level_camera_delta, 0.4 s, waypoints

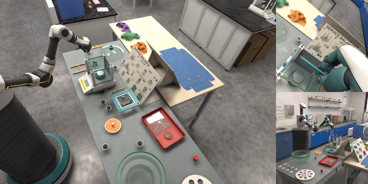R -314 765 999, 4 100 8, 86 -8 51, 0, tips 15 41 124, 23 53 125, 6 52 126, -11 43 56, -22 42 51. Base. Camera 1123, 5 76 64, 100 -6 0

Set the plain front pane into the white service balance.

R501507498t506545470i496477487m497473481r500500500l500500500 B500500500
